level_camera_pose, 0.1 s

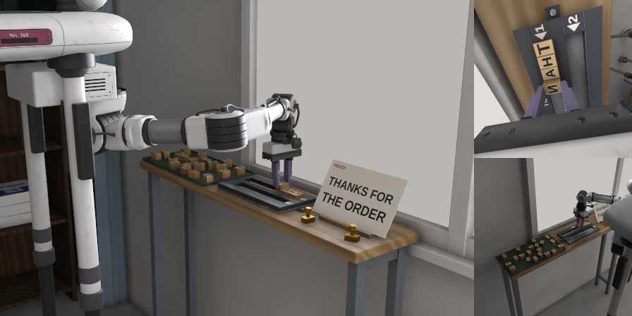R 130 514 1709, 1 100 0, -80 1 -60, 31. Base. Camera 564, 0 25 97, 100 0 0
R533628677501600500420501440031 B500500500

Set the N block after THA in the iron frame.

R533631677501600500420501440000
